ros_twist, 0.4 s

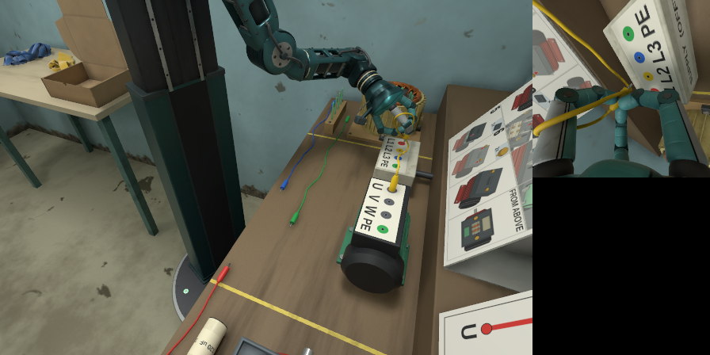R 340 401 907, 64 28 -71, -67 66 -35, 6, tips 0 -14 137, 5 3 132, -12 7 137. Base. Camera 627 -317 1355, -59 47 -65, 65 76 -5

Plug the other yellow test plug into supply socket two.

twist: {linear: {x: 0.012, y: -0.144, z: 0.098}, angular: {x: 0.20, y: 0.13, z: -0.30}}
gripper: {position: 0.000}
thumb: {thumb_x: 0.000, thumb_y: 0.009, thumb_z: -0.005}
index: {index_x: -0.005, index_y: -0.005, index_z: -0.004}
middle: {middle_x: 0.008, middle_y: -0.005, middle_z: -0.008}
cmd_vel: {linear: {x: 0.000, y: 0.000}, angular: {z: 0.000}}
